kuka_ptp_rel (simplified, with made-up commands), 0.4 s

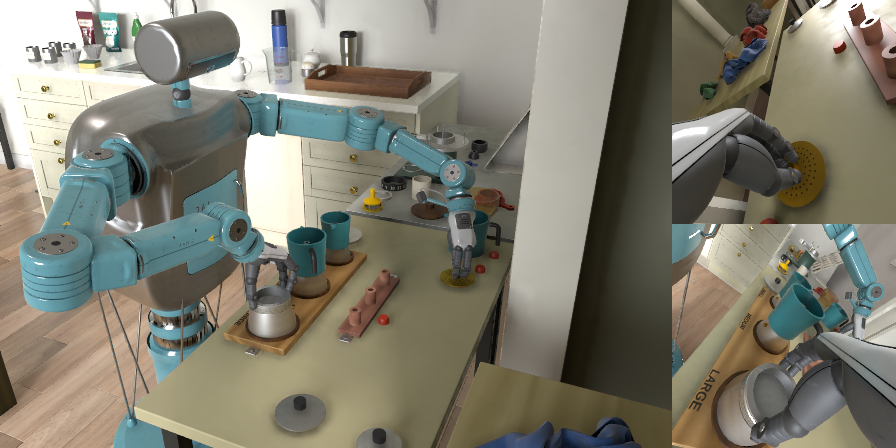R joints 96 63 -94 137 81 -49 -1, 372 -131 94, 0 -1 -100, 26 97 0, 74, tips 16 2 125, 23 91 126, 6 90 125. L joints 92 33 -95 53 119 -50 -54, 662 216 25, 0 0 -100, -50 86 0, 4, tips 16 -37 124, 24 -57 125, 6 -55 125. Torso joints 217. Base. Camera 937 -996 740, -39 81 -44, 90 43 -2

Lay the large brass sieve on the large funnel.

R: PTP_REL {A1 0.08, A2 0.17, A3 0.04, A4 0.02, A5 0.25, A6 -0.04, A7 -0.21}
R: GRIP(76.4)
R: SET_thumb({thumb_x -0.4, thumb_y -9.2, thumb_z -0.7})
R: SET_index({index_x -0.4, index_y 4.7, index_z 0.4})
R: SET_middle({middle_x 0.0, middle_y 6.2, middle_z 0.3})
L: PTP_REL {A1 5.08, A2 1.71, A3 -2.77, A4 3.50, A5 1.33, A6 -1.40, A7 3.03}
L: GRIP(0.5)
L: SET_thumb({thumb_x -0.8, thumb_y -1.3, thumb_z -0.4})
L: SET_index({index_x -0.7, index_y 2.6, index_z -0.9})
L: SET_middle({middle_x 0.0, middle_y 0.9, middle_z 0.3})
